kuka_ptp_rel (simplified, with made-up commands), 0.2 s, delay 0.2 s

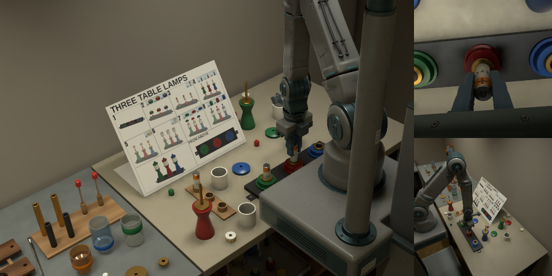R joints 18 37 0 141 4 2 -22, 353 -97 867, 0 0 -100, -1 -100 0, 20. Torso joints 607. Base. Camera -610 907 1899, 67 -47 -57, -62 -78 -7

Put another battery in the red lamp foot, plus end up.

PTP_REL {A1 0.08, A2 1.06, A3 0.08, A4 -0.30, A5 -0.01, A6 -0.74, A7 0.00}
GRIP(10.1)
